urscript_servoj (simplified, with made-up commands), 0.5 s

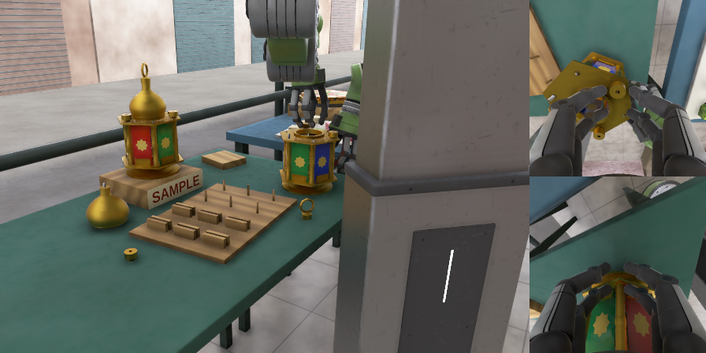R joints -15 -20 47 64 164 114 -43, 393 -17 42, -13 35 -93, -93 -36 0, 17, tips 19 -17 147, 18 17 147, -18 17 146, -18 -16 146. L joints -20 -26 72 62 128 146 -85, 408 46 167, -9 -8 -99, 64 -76 0, 31, tips 19 23 146, 18 -24 147, -18 -22 146, -18 22 146. Torso joints 810. Base. Camera -697 400 422, 92 -19 -34, -20 -98 0
right: servoj([-0.2638, -0.3433, 0.8136, 1.1249, 2.8605, 1.9954, -0.7519])
right: rq_move(220)
right: set_thumb([0.019, -0.017, 0.147])
right: set_index([0.018, 0.017, 0.147])
right: set_middle([-0.018, 0.017, 0.146])
right: set_ring([-0.018, -0.016, 0.146])
left: servoj([-0.3569, -0.4473, 1.2554, 1.0833, 2.2420, 2.5406, -1.4898])
left: rq_move(193)
left: set_thumb([0.019, 0.023, 0.146])
left: set_index([0.018, -0.024, 0.147])
left: set_middle([-0.018, -0.022, 0.146])
left: set_ring([-0.018, 0.022, 0.146])
set_torso([0.810])
set_base([0.000, 0.000, 0.0000])

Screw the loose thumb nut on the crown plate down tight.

right: servoj([-0.2677, -0.3426, 0.8029, 1.1210, 2.8619, 1.9775, -0.7448])
right: set_middle([-0.018, 0.022, 0.149])
right: set_ring([-0.018, -0.018, 0.147])
left: servoj([-0.3573, -0.3322, 0.9268, 1.4179, 2.2494, 2.5246, -0.3338])
left: rq_move(195)
left: set_index([0.018, -0.023, 0.147])
left: set_ring([-0.018, 0.022, 0.147])
set_base([0.000, 0.000, 0.0001])
